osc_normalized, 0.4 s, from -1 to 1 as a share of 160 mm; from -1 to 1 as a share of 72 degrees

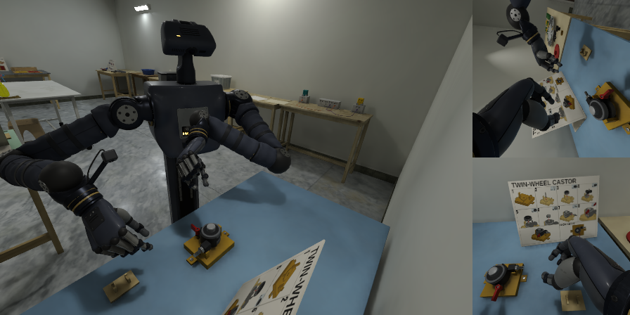R 476 -252 151, 0 61 -79, 100 0 0, 16, tips 15 25 124, 15 69 126, 7 43 74, -10 40 66, -22 39 60. L 399 -87 211, 71 17 -69, -34 93 -12, 11, tips 15 -28 124, 16 -65 125, 7 -44 74, -10 -40 66, -21 -39 60. Base. Camera 882 -263 549, -77 47 -44, 50 87 5

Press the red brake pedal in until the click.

[0.000, 0.000, 0.000, 0.000, 0.000, 0.000, 0.66, 0.000, 0.000, 0.000, 0.000, 0.000, 0.000, 0.000, 0.000, 0.000, 0.000, 0.000, 0.000, 0.000, 0.000, 0.000, -0.002, 0.007, 0.031, 0.000, 0.000, 0.000, 0.77, 0.000, 0.000, 0.000, 0.000, 0.000, 0.000, 0.000, 0.000, 0.000, 0.000, 0.000, 0.000, 0.000, 0.000, 0.000, 0.000, 0.000, 0.000]
